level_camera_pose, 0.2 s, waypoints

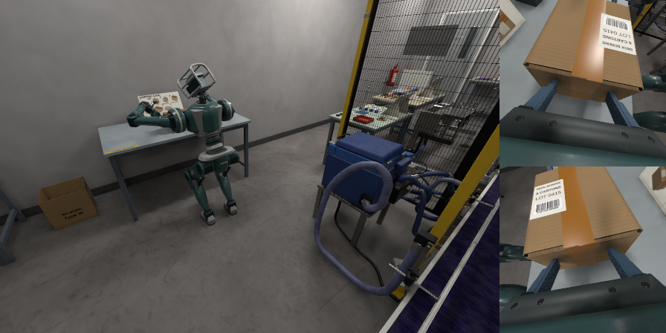R -567 609 2085, -59 66 -47, -63 0 78, 90. L -797 609 1897, 58 66 47, 63 0 -78, 90. Base. Camera 1503, 0 51 86, 100 0 0
R358652771441566453437500578090 L301652724558566547563500422090 B500500500

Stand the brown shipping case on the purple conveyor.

R357651769440564452437499578090 L303651726559564549563501423090 B494503510
